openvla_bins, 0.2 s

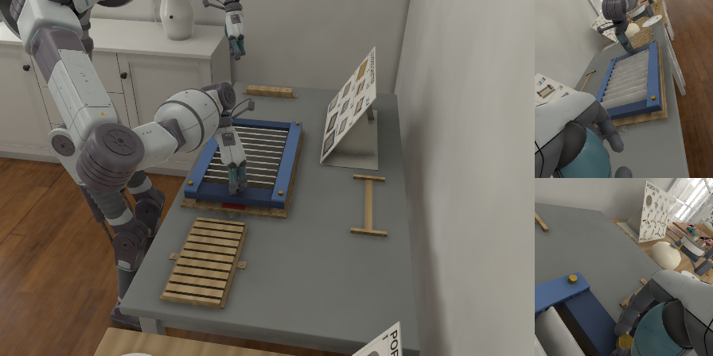R -91 14 1432, 1 80 60, 24 58 -78, 17, tips 21 39 153, 31 75 154, 6 77 155. L -124 -466 1895, 1 81 59, -31 -56 77, 11, tips 24 -36 133, 26 -81 135, 9 -54 92. Base. Camera 1736, 0 -81 -59

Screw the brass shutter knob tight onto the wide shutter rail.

128 128 127 128 137 135 4 128 128 128 128 128 128 128 128 128 128 128 128 128 128 128 23 128 128 128 128 128 128 128 128 128 128 128 128
